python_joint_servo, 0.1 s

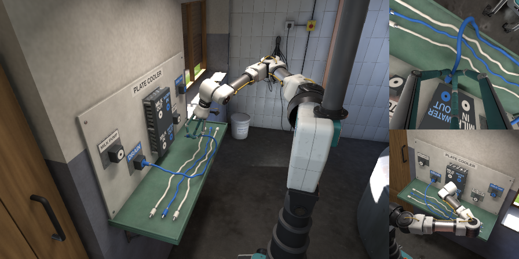R joints 103 66 -109 133 68 -73 -22, 536 -257 119, 33 1 -94, -5 100 0, 2, tips 0 -16 197, 3 1 198, -1 3 195. Torso joints 373. Base. Camera 99 709 782, 35 -79 -50, -92 -38 -4
arm.servo_j([1.789, 1.154, -1.908, 2.325, 1.195, -1.269, -0.386])
arm.gripper.move(0.002)
arm.move_thumb(0.000, -0.016, 0.197)
arm.move_index(0.003, 0.001, 0.198)
arm.move_middle(-0.001, 0.003, 0.195)
torso.move(0.373)
base.move(0.000, 0.000, 0.000)

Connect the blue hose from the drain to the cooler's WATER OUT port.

arm.servo_j([1.778, 1.077, -1.886, 2.252, 1.231, -1.230, -0.478])
arm.gripper.move(0.070)
arm.move_thumb(0.000, 0.024, 0.178)
arm.move_index(-0.046, -0.027, 0.161)
arm.move_middle(0.040, -0.024, 0.166)
